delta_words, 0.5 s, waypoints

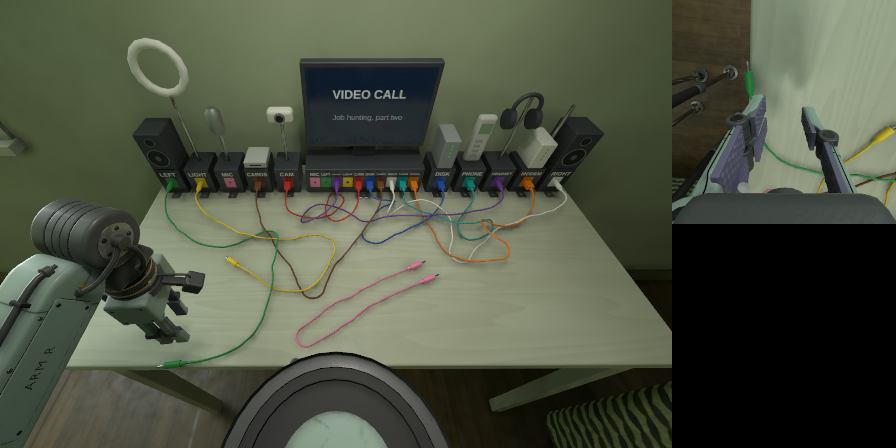R -280 493 192, -4 100 -1, -12 1 99, 38. Base. Head 0 50. Camera 572, 0 76 64, 100 0 0

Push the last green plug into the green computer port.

R left 1 up 1 near 1 tipaway 0 B445532504
